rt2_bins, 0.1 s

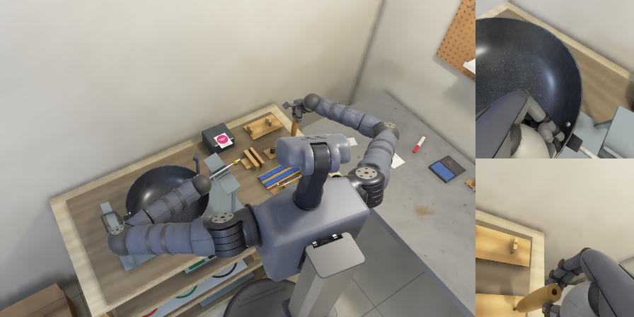R 651 -328 194, 0 0 -100, 97 -26 0, 16, tips 14 30 124, 24 62 126, 6 59 125, -10 41 56, -22 41 51. L 458 190 191, 34 -57 -75, -44 -80 41, 0, tips 21 -44 80, 18 -46 124, 6 -44 74, -10 -40 66, -22 -39 60. Base. Camera -412 401 1478, 57 -24 -78, -36 -93 2

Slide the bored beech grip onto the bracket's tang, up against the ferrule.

0 124 134 135 140 125 132 252 128 128 128 128 128 128 128 128 128 128 128 128 128 128 128 128 128 128 128 128 128 255 128 128 128 128 128 128 128 128 128 128 128 128 128 128 128 128 128 128
